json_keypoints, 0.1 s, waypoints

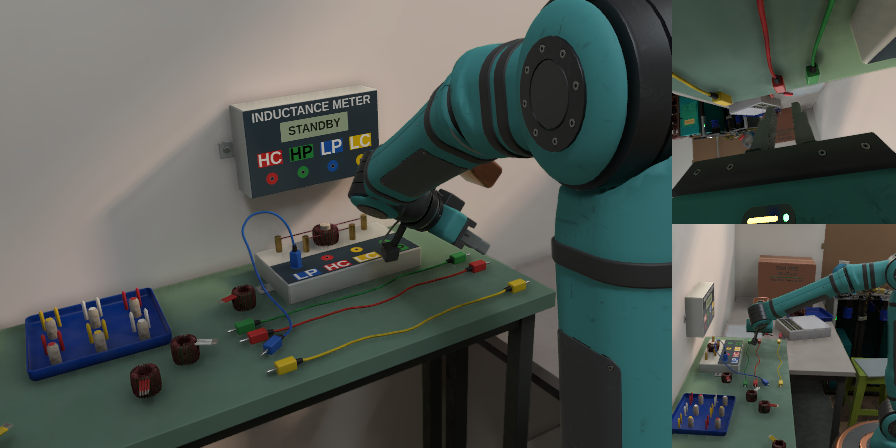R 565 -404 52, -14 -77 -62, 98 -18 0, 22. Camera -65 363 488, 74 -56 -37, -63 -78 -6
{"arm": {"points": [581.6, -311.6, 126.3, 543.9, -400.2, 51.7, 585.5, -407.9, 51.7]}}

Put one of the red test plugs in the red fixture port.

{"arm": {"points": [581.6, -311.4, 125.3, 544.1, -400.4, 51.0, 585.7, -408.0, 51.2]}}
